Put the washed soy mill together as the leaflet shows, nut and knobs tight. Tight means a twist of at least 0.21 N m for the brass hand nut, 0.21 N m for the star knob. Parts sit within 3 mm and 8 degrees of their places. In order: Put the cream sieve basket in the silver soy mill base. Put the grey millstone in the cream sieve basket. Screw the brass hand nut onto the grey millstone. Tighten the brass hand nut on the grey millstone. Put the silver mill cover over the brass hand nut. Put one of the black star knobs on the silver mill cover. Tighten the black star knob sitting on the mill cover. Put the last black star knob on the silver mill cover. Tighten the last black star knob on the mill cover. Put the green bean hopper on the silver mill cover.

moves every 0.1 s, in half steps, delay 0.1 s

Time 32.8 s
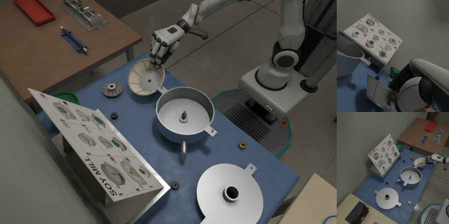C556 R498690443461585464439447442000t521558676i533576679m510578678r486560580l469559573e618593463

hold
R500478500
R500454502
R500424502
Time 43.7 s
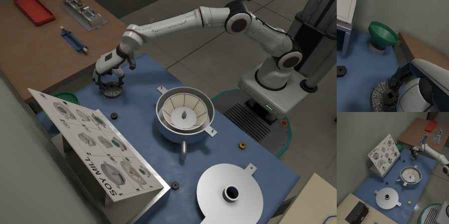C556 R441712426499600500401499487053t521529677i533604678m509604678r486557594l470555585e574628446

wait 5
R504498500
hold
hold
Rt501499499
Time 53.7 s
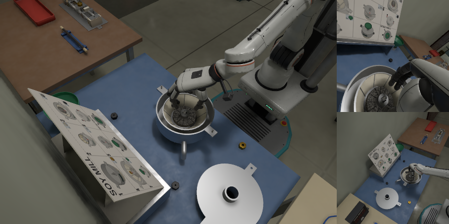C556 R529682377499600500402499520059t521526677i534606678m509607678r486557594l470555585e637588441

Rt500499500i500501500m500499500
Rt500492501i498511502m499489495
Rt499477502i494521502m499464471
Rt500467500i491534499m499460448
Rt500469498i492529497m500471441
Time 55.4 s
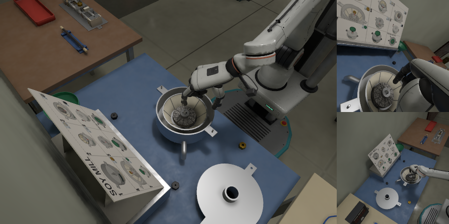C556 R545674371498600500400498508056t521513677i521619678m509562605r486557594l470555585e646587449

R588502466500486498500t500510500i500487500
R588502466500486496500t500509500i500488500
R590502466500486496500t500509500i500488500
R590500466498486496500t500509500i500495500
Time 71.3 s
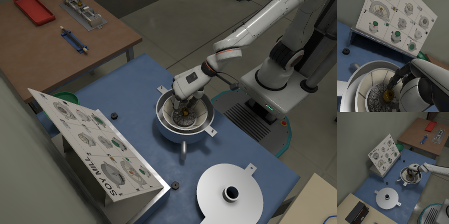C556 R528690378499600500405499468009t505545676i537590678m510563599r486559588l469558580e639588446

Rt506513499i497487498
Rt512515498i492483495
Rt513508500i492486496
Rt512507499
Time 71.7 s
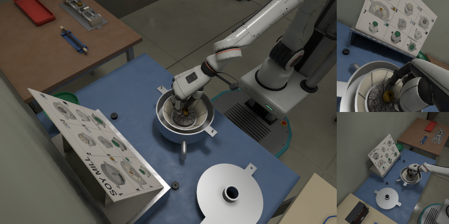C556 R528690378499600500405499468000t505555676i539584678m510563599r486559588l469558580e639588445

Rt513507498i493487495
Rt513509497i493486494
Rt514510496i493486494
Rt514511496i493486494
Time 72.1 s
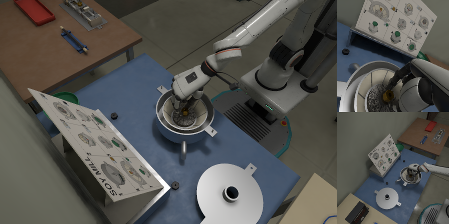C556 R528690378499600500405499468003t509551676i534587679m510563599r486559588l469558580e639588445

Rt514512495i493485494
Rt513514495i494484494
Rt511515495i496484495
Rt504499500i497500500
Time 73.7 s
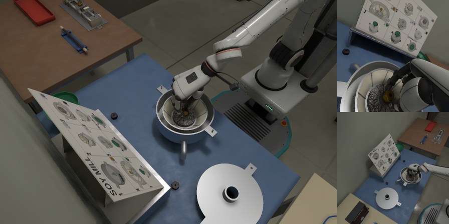C556 R528690378499600500405499468000t505555675i539584678m510563599r486559588l469558580e639588445

Rt514507498i493487495
Rt514509497i492487494
Rt514510496i491486494
Rt514512496i492485494
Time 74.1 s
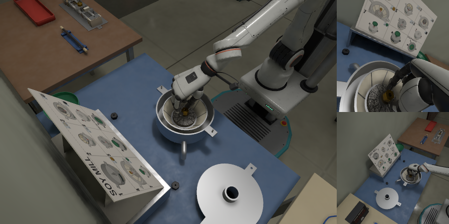C556 R528690378499600500405499468004t510550676i533588678m510563599r486559588l469558580e639588445

Rt514513495i494484494
Ri496484495
Rt510516495
Rt503498499i498501499
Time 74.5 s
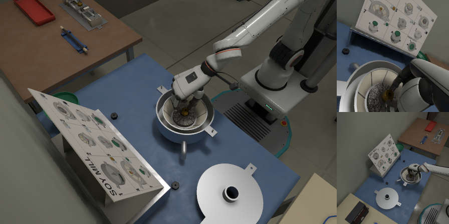C556 R528690378499600500405499468009t519546676i523589678m510563599r486559588l469558580e639588446

Rt501495499i499504499
Rt499495500i501504500
Rt493498500i507501500
Rt486503500i514497500
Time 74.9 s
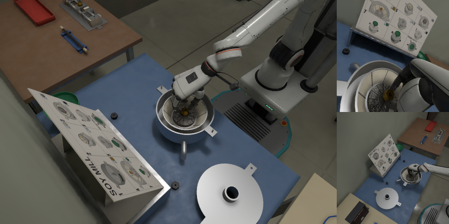C556 R528690378499600500405499468015t520541676i523593678m510563599r486559588l469558580e639588446

Rt483509500i516492500
Rt488510500i512491500
Rt497511500i503489499
Rt507513499i495486497
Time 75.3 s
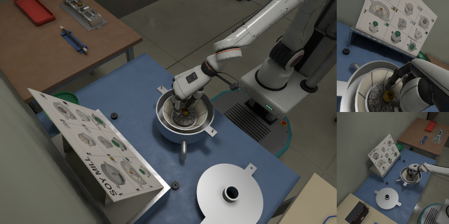C556 R528690378499600500405499468001t502551676i541585678m510563599r486559588l469558580e639588445

R502500502t512515498i492483495
Rt513508499i493487496
Ri493487495
Rt513507498i492487495
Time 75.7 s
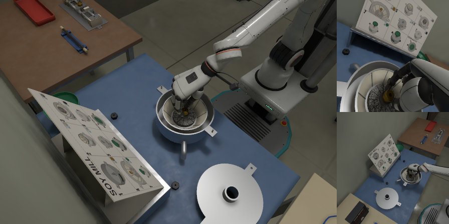C556 R528690378499600500405499468000t505554676i539585679m510563599r486559588l469558580e639588445

Rt514508497i492487494
Rt514510496i492486494
Rt514511496i493485494
Rt513513495i493485494
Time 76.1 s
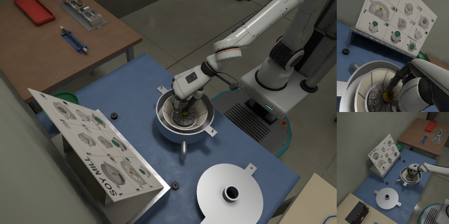C556 R528690378499600500405499468005t512549676i531589678m510563599r486559588l469558580e639588445

Rt513514495i495484494
Ri496484495
R502498500t504498500i498500500
Rt501496500i499503500
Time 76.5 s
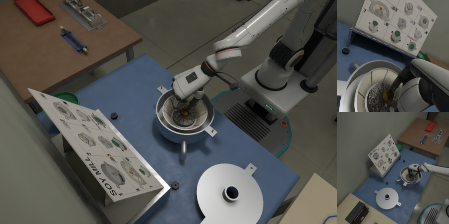C556 R528690378499600500405499468009t520546676i522590678m510563599r486559588l469558580e639588446

Rt501495500i501504500
Rt496497500i505502500
Rt488501500i511498500
Rt483507500i516493500
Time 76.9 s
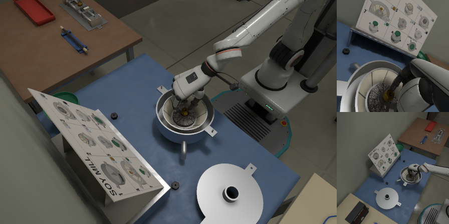C556 R528690378499600500405499468015t518541676i525594678m510563599r486559588l469558580e639588446

Rt484510499i514491499
Rt493510499i506490499
Rt504512499i498488497
Rt511514499i492484496
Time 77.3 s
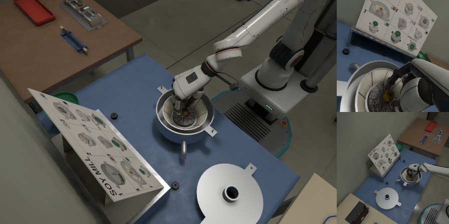C556 R528690378499600500405499468001t501552675i541585678m510563599r486559588l469558580e639588445

Rt514509500i492486496
hold
Rt513507498i494487495
Rt513508497i493487494
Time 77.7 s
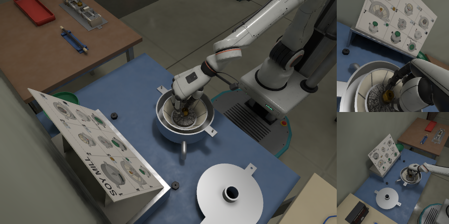C556 R528690378499600500405499468000t507553676i538586679m510563599r486559588l469558580e639588445

Rt513509496i492486494
Rt514510496i492486494
Rt514512495i493485494
Rt513514495i494484494
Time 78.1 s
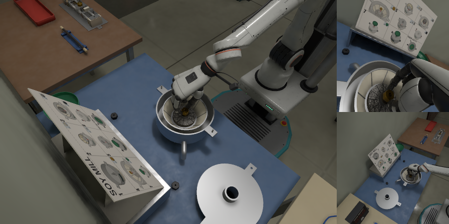C556 R528690378499600500405499468006t513548676i530589678m510563599r486559588l469558580e638588445

Rt512515495i496484495
Rt504499500i496500500
Rt503497500i499502500
Rt502495500i500504500
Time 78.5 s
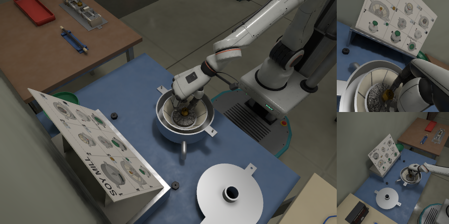C556 R528690378499600500405499468011t520544676i522591678m510563599r486559588l469558580e639588446

Rt499497499i503503499
Rt491500500i508500500
Rt484505500i514495500
Rt483509500i516491500
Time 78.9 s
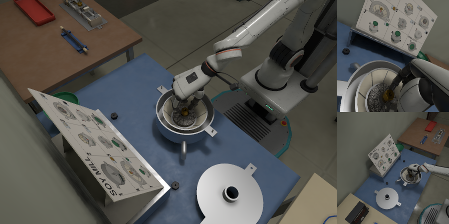C556 R528690378499600500405499468015t515542676i528593678m510563599r486559588l469558580e639588446

Rt489510499i510491499
Rt500511499i501489498
Rt509513499i494486497
Rt512514498i491483495
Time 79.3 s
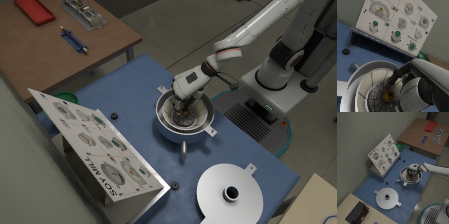C556 R528690378499600500405499468000t503554675i541585678m510563599r486559588l469558580e639588445

Rt512507500i493486496
Rt513507499i493487495
Rt513507498i493487495
Rt514509497i492487494
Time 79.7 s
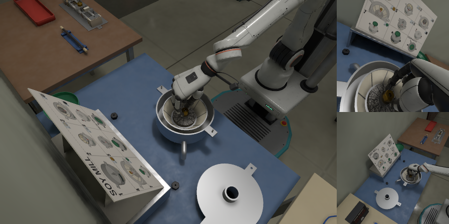C556 R528690378499600500405499468000t507553676i537586679m510563599r486559588l469558580e639588445

Rt514510496i492486494
Rt514511495i493485494
Rt514513495i494484494
Ri495484495
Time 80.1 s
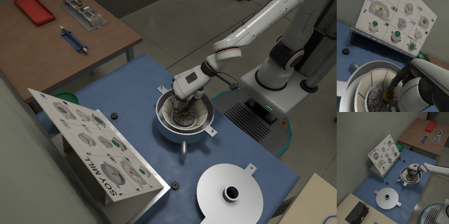C556 R528690378499600500405499468007t515548676i528589678m510563599r486559588l469558580e639588445

Rt510516495
Rt503498500i498501500
Rt501495500i500504500
hold
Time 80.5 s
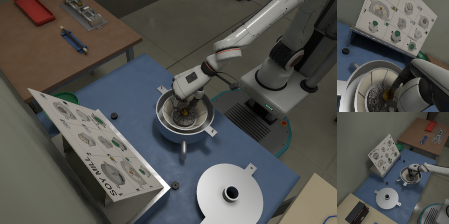C556 R528690378499600500405499468010t520545676i522591678m510563599r486559588l469558580e639588446

Rt495498499i506502499
Rt487502500i512497500
Rt482507500i516493500
Rt485509500i513491500
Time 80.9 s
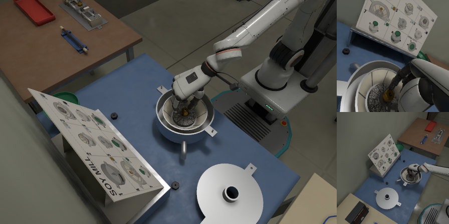C556 R528690378499600500405499468013t511543676i531592678m510563599r486559588l469558580e639588445

Rt495511500i505490499
Rt506513499i497487497
Rt512515498i492483495
R502500502t513508499i492486496
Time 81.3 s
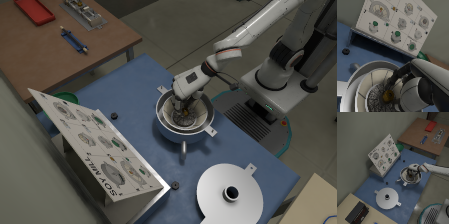C556 R528690378499600500405499468000t504555676i540584678m510563599r486559588l469558580e639588445

Rt513507499
Rt513507498i493487495
Rt513509497i493487494
Rt513510496i492486494
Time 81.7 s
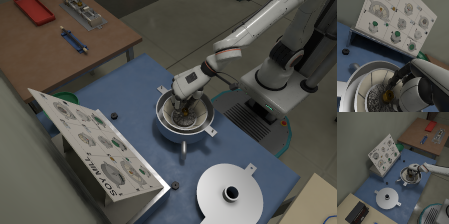C556 R527690378499600500405499468001t508552676i536586679m510563599r486559588l469558580e638588445

Rt514511496i492486494
Rt514512495i493485494
Rt513514495i495484494
Rt512515495i497484495
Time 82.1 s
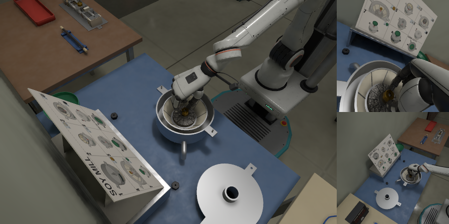C556 R528690378499600500405499468008t516547676i526589678m510563599r486559588l469558580e638588445

Rt504499500i497500500
Rt503496500i499503500
Rt501495500i500504500
Rt497497499i503503499
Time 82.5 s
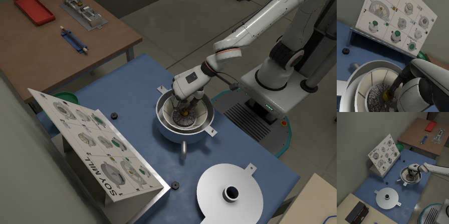C556 R528690378499600500405499468014t521543676i522592678m510563599r486559588l469558580e639588445

Rt490501500i510499500
Rt484506500i515495500
Rt484509500i516491500
Rt491510499i508491499
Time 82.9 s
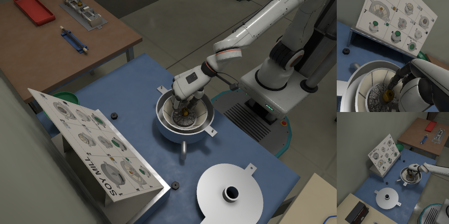C556 R528690378499600500405499468011t508545676i535591678m510563599r486559588l469558580e639588445

Rt501512499i499488498
Rt510514498i493485496
Rt512514498i492483495
Rt513507500i493487496
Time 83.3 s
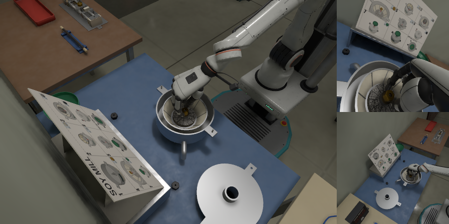C556 R528690378499600500405499468000t504555675i539584678m510563599r486559588l469558580e638588445

Rt513507499
Rt514507498i493487495
Rt514509497i492487494
Rt514510496i491486494
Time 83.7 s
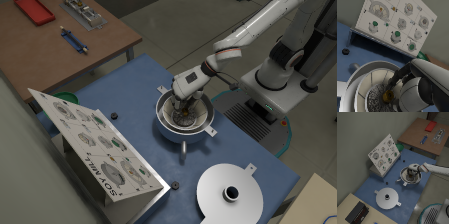C556 R527690378499600500405499468002t508552676i536587679m510563599r486559588l469558580e638588445

Rt514512495i492485494
Rt513513495i494484494
Rt512515495i496484495
hold
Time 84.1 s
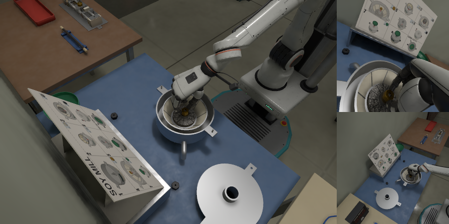C556 R528690378499600500405499468008t517546676i525589678m510563599r486559588l469558580e638588445

Rt503498500i498502500
Rt502495500i500504500
Rt500495500i502504500
Rt493498500i507501500
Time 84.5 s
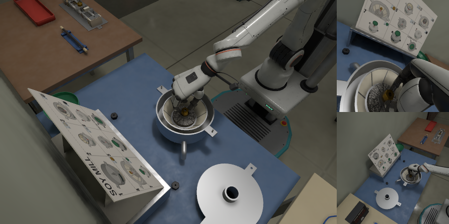C556 R528690378499600500405499468013t520543676i522592678m510563599r486559588l469558580e639588446

Rt486503500i514497500
Rt483508500i516492500
Rt488510499i512491499
Rt497511499i503489498
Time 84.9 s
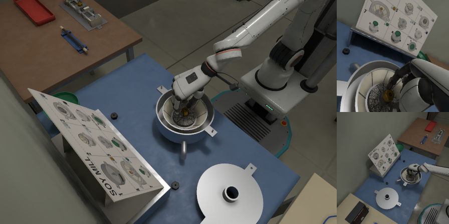C556 R528690378499600500405499468008t504546676i539589678m510563599r486559588l469558580e639588445

Rt507513499i495486497
Rt512515498i492483495
Rt512508499i492487496
Rt513507499
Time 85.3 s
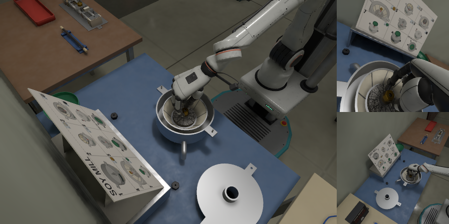C556 R528690378499600500405499468000t505555675i540584678m510563599r486559588l469558580e638588445

Rt513507498i492487495
Rt514509497i493487494
Rt514510496i492486494
Rt514512496i493486494
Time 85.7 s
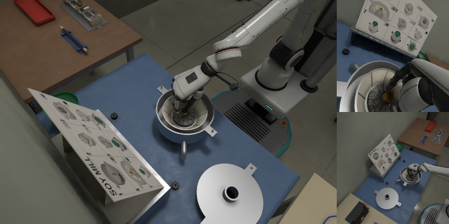C556 R528690378499600500405499468004t510550676i534587678m510563599r486559588l469558580e638588445

Rt513513495i493485494
Rt513515495i495484495
Ri496484495
Rt504499500i497500500
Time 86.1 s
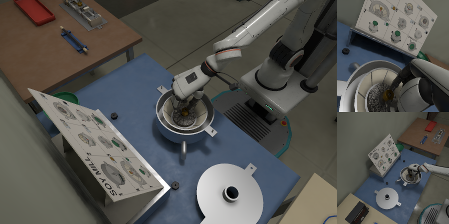C556 R528690378499600500405499468008t518546676i524590678m510563599r486559588l469558580e638588445

Rt502496500i499503500
Rt501495500i501504500
Rt496497499i505502499
Rt488501499i511499499
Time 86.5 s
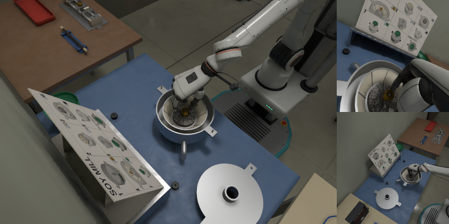C556 R528690378499600500405499468015t520541676i523593678m510563599r486559588l469558580e639588445

Rt483507500i516494500
Rt484510500i514491500
Rt493510500i507490500
Rt504512499i498487498
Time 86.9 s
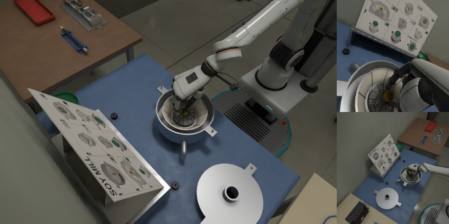C556 R528690378499600500405499468005t502549676i541587678m510563599r486559588l469558580e639588445

R502500502t511514498i492484496
Rt514509500i492486496
Rt513507499
Ri493487495
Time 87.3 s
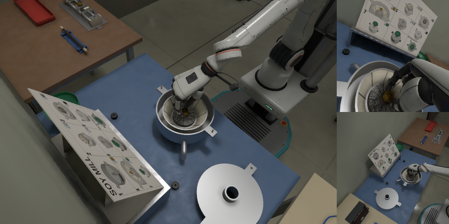C556 R528690378499600500405499468000t505554676i538585679m510563599r486559588l469558580e638588445

Rt513509497i493487494
Rt513510497i492486494
Rt514511496i492486494
Rt514512495i492485494
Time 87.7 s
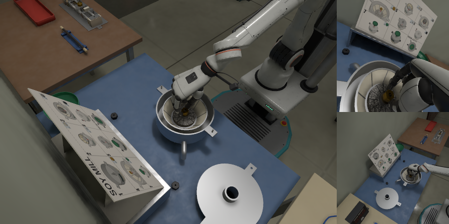C556 R528690378499600500405499468005t511549676i531589679m510563599r486559588l469558580e638588445

Rt514513495i494484494
Rt512515495i496483495
Rt504499499i497499499
Rt502497500i499502500
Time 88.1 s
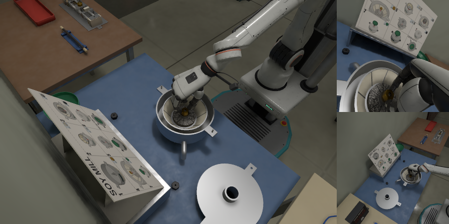C556 R528690378499600500405499468009t519546676i522590678m510563599r486559588l469558580e638588445

Rt501495499i500504499
Rt498497500i502503500
Rt491499500i508500500
Rt485505500i515495500
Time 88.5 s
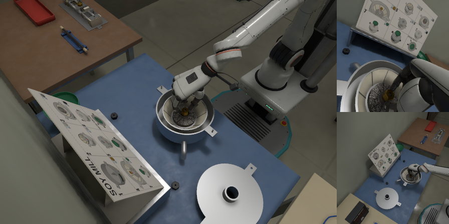C556 R528690378499600500405499468015t519542675i523594678m510563599r486559588l469558580e639588445

Rt483509500i516491500
Rt489510500i510490499
Rt500511499i501489498
Rt509514498i494485496
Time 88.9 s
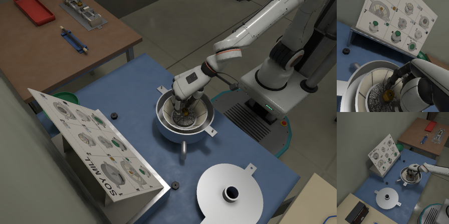C556 R528690378499600500405499468001t502552676i541585678m510563599r486559588l469558580e639588445

Rt513514498i492483495
Rt513507500i493486496
Rt513507499i493487495
Rt513507498i492487495
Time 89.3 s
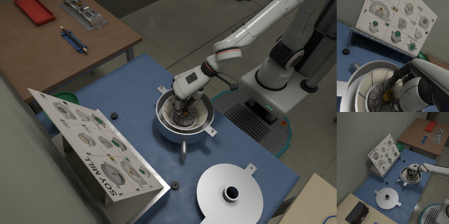C556 R528690378499600500405499468000t506554676i539585678m510563599r486559588l469558580e638588445

Rt514509497i492487494
Rt514510496i492486494
Rt514511496i492485494
Rt514513495i493484494
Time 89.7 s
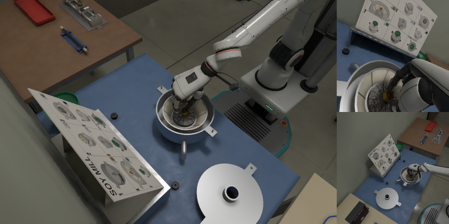C556 R528690378499600500405499468005t512549676i531589678m510563599r486559588l469558580e638588445

Rt512514495i495484495
Rt510516495
R502498500t503498500i498501500
Rt501495500i499504500
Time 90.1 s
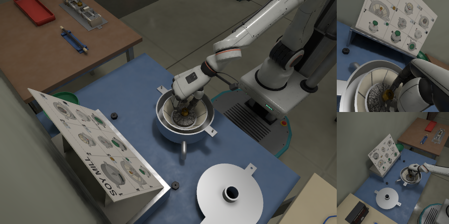C556 R528690378499600500405499468009t520546676i523590678m510563599r486559588l469558580e638588445

Ri500504499
Rt495498499i506502499
Rt487502500i512497500
Rt483507500i516493500
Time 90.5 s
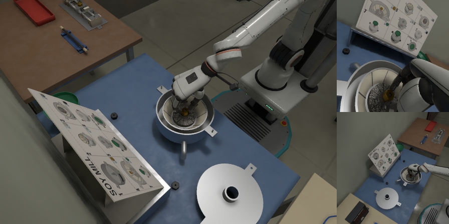C556 R528690378499600500405499468015t517542676i526594677m510563599r486559588l469558580e639588445

Rt485509500i513491500
Rt495511499i505490499
Rt506513499i497487498
Rt512515498i492483495
